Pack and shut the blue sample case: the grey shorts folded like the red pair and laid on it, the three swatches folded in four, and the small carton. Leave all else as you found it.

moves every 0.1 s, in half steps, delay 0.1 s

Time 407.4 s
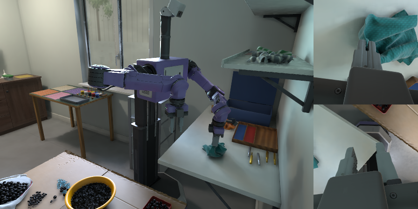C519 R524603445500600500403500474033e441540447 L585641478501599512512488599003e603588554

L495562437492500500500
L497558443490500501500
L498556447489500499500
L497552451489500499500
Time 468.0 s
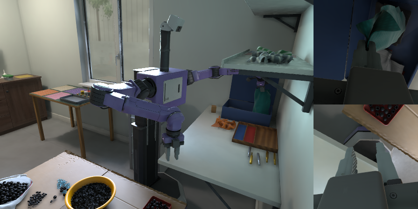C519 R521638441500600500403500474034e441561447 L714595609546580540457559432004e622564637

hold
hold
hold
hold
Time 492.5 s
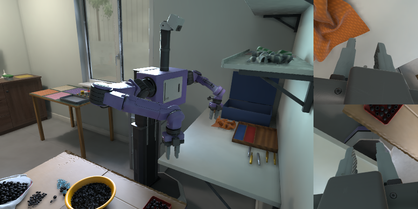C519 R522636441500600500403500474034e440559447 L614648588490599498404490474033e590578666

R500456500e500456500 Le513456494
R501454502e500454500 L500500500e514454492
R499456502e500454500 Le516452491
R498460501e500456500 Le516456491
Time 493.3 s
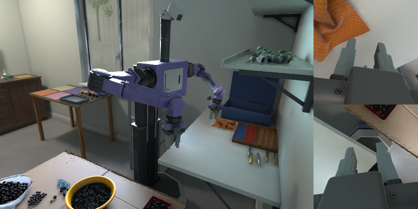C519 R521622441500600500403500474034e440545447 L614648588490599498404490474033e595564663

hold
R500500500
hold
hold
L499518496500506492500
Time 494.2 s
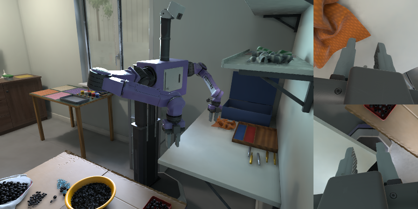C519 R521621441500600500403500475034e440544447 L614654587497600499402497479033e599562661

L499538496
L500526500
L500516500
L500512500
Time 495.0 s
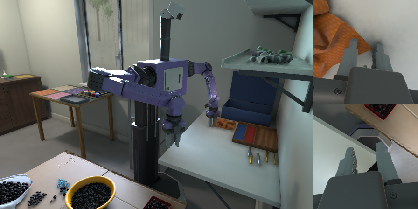C519 R521621441500600500403500474034e440544447 L614663586505600501402505482027e608560654

L513502503501500496492
L516502504
L514502505501500496495
L513502503501500496495
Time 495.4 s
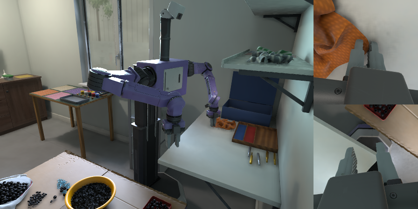C519 R521621441500600500403500475034e440544447 L615663586507600501402507482011e608560654

L511504503501500496495
hold
hold
hold
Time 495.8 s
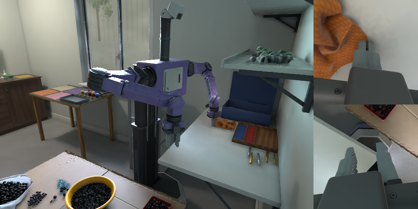C519 R521621441500600500403500475034e440544447 L617663586510600502402510482002e607560654

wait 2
L500496500
L496488499
L493480498
L489474497
L479462493502498499500
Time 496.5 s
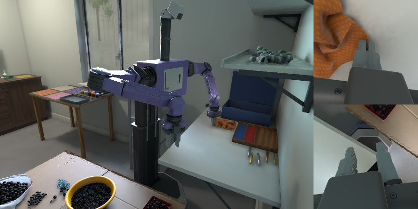C519 R522621441500600500403500474034e440544447 L617662586510600502402510482002e606561656

L471454492502496499500
L475462492
hold
L498496499
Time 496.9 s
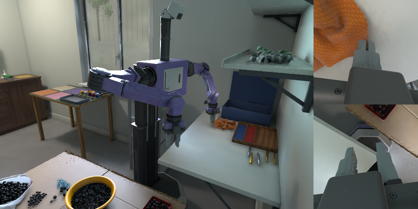C519 R521621441500600500403500475034e440544447 L613654585510599502402510481002e603561658

hold
hold
L485494490507494504500
L469488479515490510500
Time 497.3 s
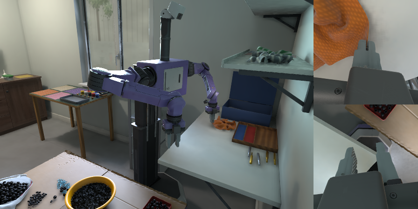C519 R522621441500600500403500474034e440544447 L613654585510600503402510480002e603561658

L459482470523488514500
L456482467523488516500
L450482454518484514500
L442484439511480511500
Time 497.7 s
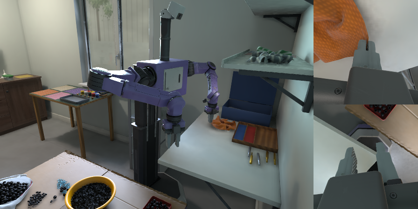C519 R521621441500600500403500475034e440544447 L607651580502599514403506475002e615558647

L438486426507478509500
L437486422504476507500
L443488422501478502500e538490388
L451492426499478496500
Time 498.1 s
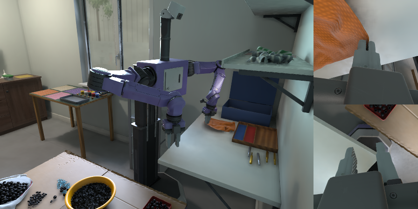C519 R521621441500600500403500475034e440544447 L596648569495598520407503463002e628553625

L456494431495480491500
L458494431495480489500
L458494431497480488500
L460494430497480490500e496496397
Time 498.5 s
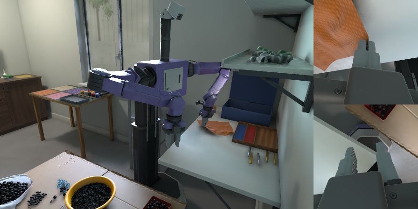C519 R521621441500600500403500475034e440545447 L588647556497598518413506452002e632551605

L462496423497478490500e491498399
L464496416495478491500e484506403
L467498412495476491500
L467498412495476491500
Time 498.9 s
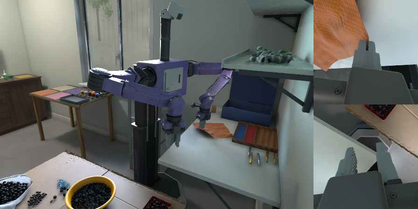C519 R521621441500600500403500475034e440544447 L582646543501598517420511441002e631551586

L469498409495476491500e470500413
L469498409495476491500e464500415
L476500405496476493500e465508427
L484500403496476495500e462508432
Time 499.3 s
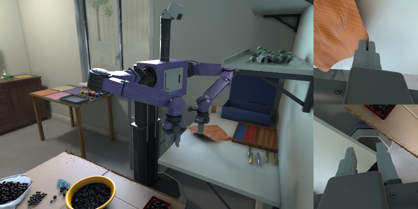C519 R521621441500600500403500475034e440544447 L576646526504599516431514430002e626551570

L487504402498476499500e463516440
L489502399498476499500e458516439
L489504399498476499500e454514440
L491504401497476497500e452518445
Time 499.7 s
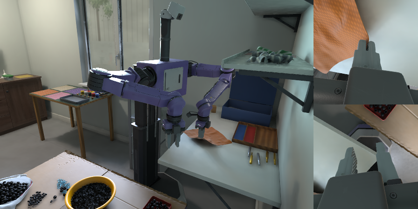C519 R521621441500600500403500475034e440544447 L574646509504599515442515420002e619553557

L499512407497476497500
R500500500 L507518413496478499500
L513524420496478499500
L515524425496480499500
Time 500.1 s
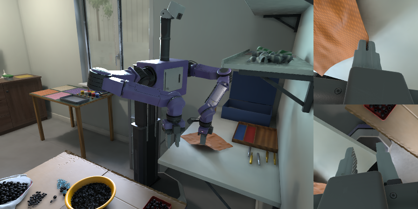C519 R521621441500600500403500474034e440544447 L573648492504599515455515412002e610557548

L511516449496486499500
hold
L503502495
Le502508501
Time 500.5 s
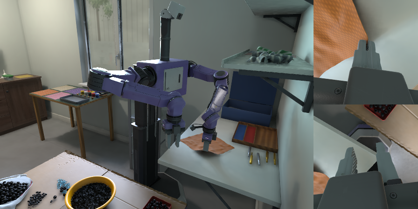C519 R521621441500600500403500474034e440544447 L574651482502599514463514408002e605560543

hold
hold
hold
R500520523500502500500 L504510484500494500500
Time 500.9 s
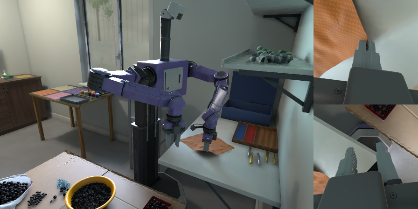C519 R521621441500600500403500475034e440544447 L575651482502599513463513408002e605561544

R500536544500504500500 L505516472498488499500
R500536544e503516495 L505516472
Re496534499 L502508485498494499500
Re488542501
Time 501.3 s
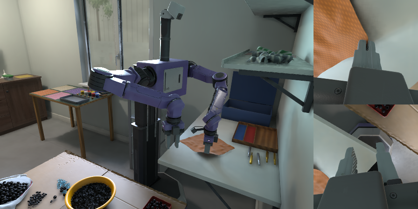C519 R521625446500600500403500476034e442544446 L575653478502599513468513406002e602563542

Re490534503
R498498501e492528502
Re494524502
hold
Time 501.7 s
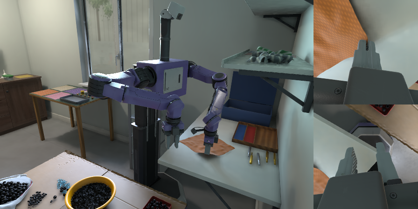C519 R521626447500600500403500476034e440550446 L576654478503599512468513406002e602563542

Re496518501 Le498500501
hold
Re497518503 Le498500501
R499500498498500501500
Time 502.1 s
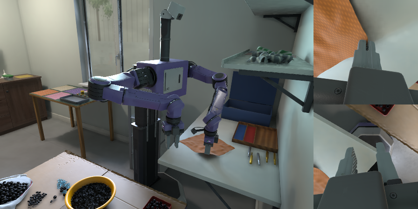C519 R521626447500600500403500476034e439554447 L576654478503599513468513406002e602563542

Re497516503 Le498500501
hold
hold
Re499510502 Le498500501
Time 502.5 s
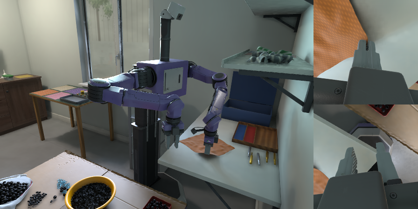C519 R521626447500600500403500476034e439556447 L576654478503599513468513406002e602563542

hold
Re497514503 Le498500501
hold
hold
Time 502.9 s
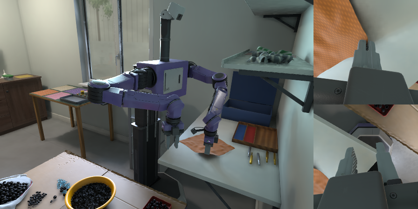C519 R521626447500600500403500476034e438557447 L576654478503599513468513406002e602563542

hold
hold
R500512515500502500500 L501504489500496500500
R500530537500504500500 L505514474498490499500
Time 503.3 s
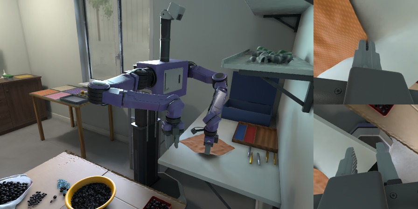C519 R521626447500600500403500476034e438558447 L576654478503599513468513406002e602563542

R499548558500504500500 L505522457496486499500
R500556566500506500500e512520497 L505528449494484500500
R504552574501506502500e512554499 L503528443494486500500
R511544584501506502500e524570497 L503528443494486500500
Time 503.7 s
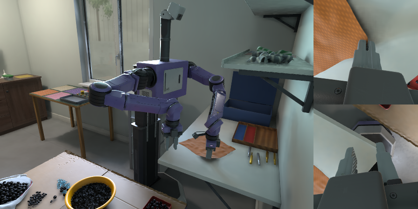C519 R521633455500600499402500479034e440560447 L576657472502599511475511404002e597567539

R516538597503508503500e538578496 L502522456496490499500
R519540607504508505500e548580493 L501512475496494499500
R519534600504508505500e554570493
R521534598504508505500e560570498
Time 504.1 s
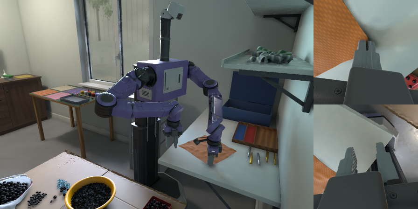C519 R524641473497600501401498483034e445572446 L577661463501600509482509402002e587573535

R526528594503508503500e565570501
R533518590500508500500e572568505 L500500500
R540512586499506498500e579566509
R544508585497506497500e584562512
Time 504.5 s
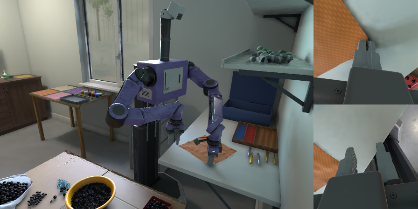C519 R528646489496600502401496488034e457584446 L577661463501600508482508402002e587573535

R538508570499506496500e572546513
R526504549e549530511
R514502529e527518509
R509502518500502500500e519514507
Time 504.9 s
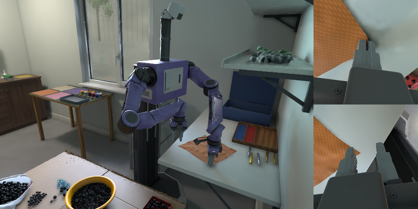C519 R535647501498600501400498491034e470593448 L577661463501600508482508402002e587573535

R509502516e517516510
R511502516e515516510
R515500525499498498500e510540528
R523496537500494494500e491592581
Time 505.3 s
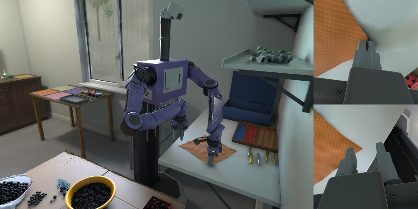C519 R536647504497600501400497492034e473596449 L577661463501600508482508402002e587573535

R522494533500496494500e463634643
R506502513499504498500e440632681
R492508494497508503500e447584639
Re468536573
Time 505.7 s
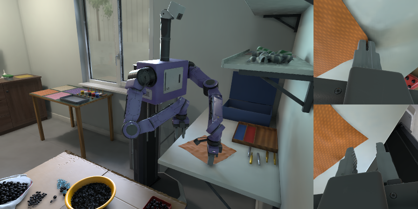C519 R539647508500600502400500492034e469615469 L577661463501600508482508402002e587573535

hold
hold
hold
hold
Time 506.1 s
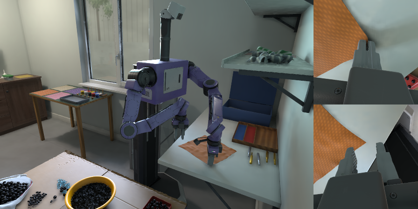C519 R538648507499600501400499493034e465619478 L577661463501600508482508402002e587573535

R502520508499504496500e490500503
R506540513500508492500e484498502
R509556518499512490500e479498506
R511554516499510490500e479498506
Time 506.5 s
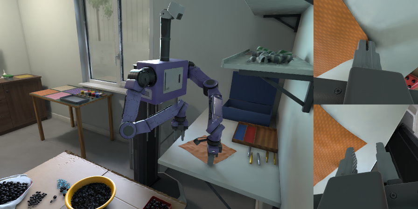C519 R539652509501600500400501496034e463619479 L577661463501600508482508402002e587573535

R508550512498508492500e483498505
R504542507e488498501
R501530502e491498498
R500520500
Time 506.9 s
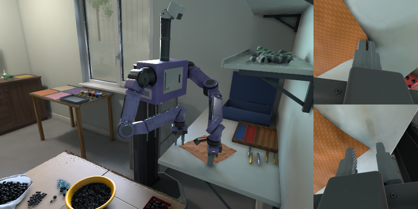C519 R540661511505600499400505501034e461619479 L577661463501600508482508402002e587573535

R500514500
R500510500502500499493
R504506501501500498500
R508504500501500498485
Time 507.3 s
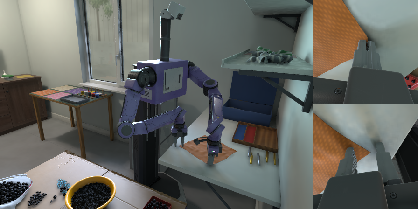C519 R540663511505600499400505501034e460619479 L577661463501600508482508402002e587573535

R512504499499500496500
R515504500499500496490
R516504500498500494500
R513504501499500496495
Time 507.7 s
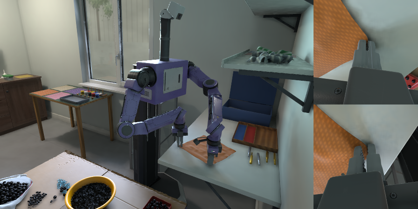C519 R541663510507600499400507500010e461619479 L577661463501600508482508402002e587573535

R513504501501500496500
R511504501501500496500
hold
hold
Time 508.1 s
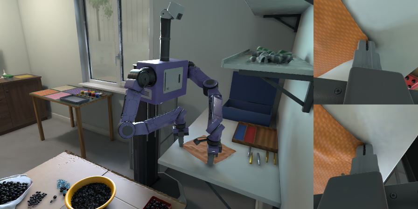C519 R543663511510599499400510500002e461619478 L577661463501600508482508402002e587573535

hold
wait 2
R504476499498488501500e509504504 L502478506501512502500
R508450500497476503500e523506502 L505456511499524504500
R518430505495466504500e541510505 L513438515497532505500
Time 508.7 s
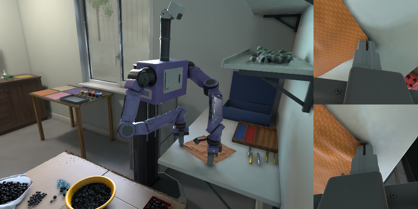C519 R544661510510599499401510497002e461619478 L577659464501600508478508403002e588572535

R525432514493464504500e554512508 L520436519498534507500e561462525
R531440523493464504500e564516515 L529440523500534506500
R537446527495464504500e579508501 L537444527500536506500
R544450531495466504500e597492477 L544450533499536504500
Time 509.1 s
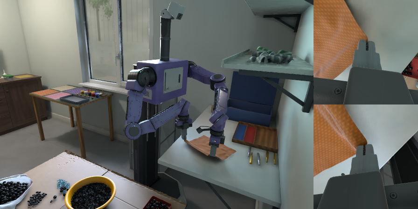C519 R548649513508600497403508475002e470621480 L581648467499600507458506409002e598565539

R549456534495464505500e612472455 L551454536497536505500
R554464539495464505500e621458450 L557462540497534505500
R557470542495464505500e619450459 L562470545500534506500
R560478546497466505500e615448472 L565480546499536504500
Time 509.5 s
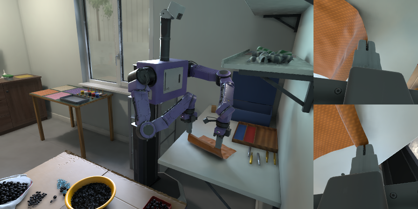C519 R557642519507600496411504454002e488617474 L590640474498600505439503420002e609560547

R563484547497466505500e606448487 L567486548499536504500
R565494546497464505500e598452500 L567496548497536505500
R565502548499464504500e590454510 L567504548497534505500
R563512547499464504500e577464522 L565514548497534505500
